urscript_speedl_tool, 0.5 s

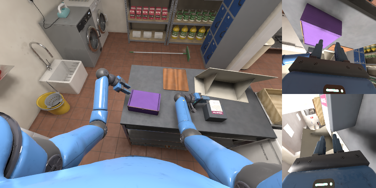R 479 746 442, 96 25 9, -25 97 -3, 26. L -90 694 493, 61 79 6, -10 0 100, 40. Base. Camera 837, 0 83 55, 100 0 0

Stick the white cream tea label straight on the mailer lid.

speedl(in_tool([0.000, 0.011, 0.050, 0.29, -0.01, -0.01]), a=5) # right
rq_move(185) # right
speedl(in_tool([0.000, 0.000, 0.000, 0.00, 0.00, 0.00]), a=5) # left
rq_move(146) # left
set_base([0.000, 0.000, 0.000])
